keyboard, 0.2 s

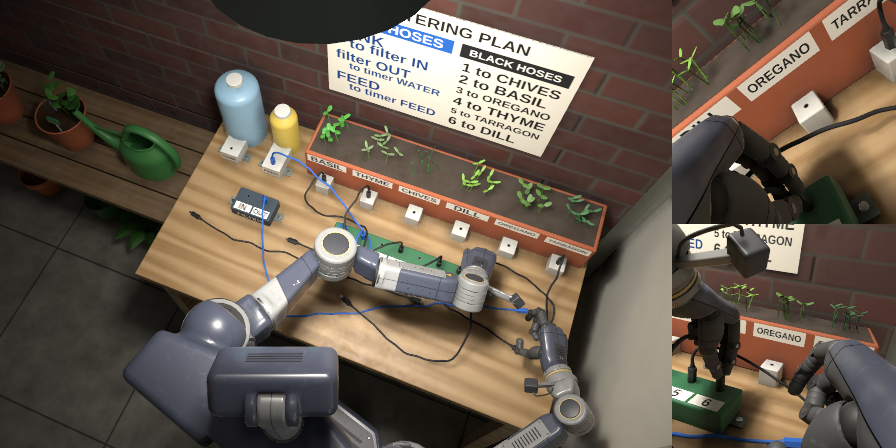R 410 1410 386, -40 74 54, 34 -42 84, 26, tips 16 19 107, 17 75 108, 6 43 74, -10 40 66, -21 39 60. L 336 1445 532, 7 100 6, -37 8 -92, 0, tips 15 -40 124, 24 -51 125, 6 -54 125, -10 -42 60, -22 -41 55. Base. Camera 2372, -1 91 42, 100 2 0

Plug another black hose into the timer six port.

R> x7 thumb 1 5 0 index 0 -4 0 L> d1 r2 z5 thumb 0 8 1 index 1 -8 1 middle 0 -7 1 ring 0 1 4 little 0 0 2
